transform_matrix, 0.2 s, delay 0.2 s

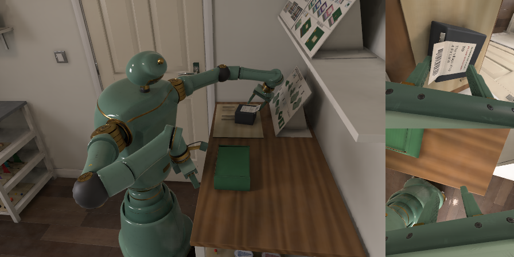R 401 -175 174, 20 20 -96, 72 -69 1, 40. L 404 611 111, -50 -5 -86, -86 -9 50, 65. Base. Camera 784 -841 845, -42 75 -51, 89 45 -7
right matrix: 0.658 0.725 0.203 0.401 0.696 -0.689 0.204 -0.175 0.288 0.006 -0.958 0.174; gripper: 0.040
left matrix: 0.106 -0.859 -0.501 0.404 -0.994 -0.094 -0.049 0.611 -0.005 0.504 -0.864 0.111; gripper: 0.065
base: 0.000 0.000 0.000

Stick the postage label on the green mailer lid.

right matrix: 0.659 0.724 0.204 0.401 0.695 -0.690 0.204 -0.175 0.288 0.007 -0.958 0.173
left matrix: 0.106 -0.858 -0.502 0.416 -0.994 -0.094 -0.050 0.612 -0.005 0.504 -0.864 0.109; gripper: 0.028
base: 0.000 0.000 -0.001
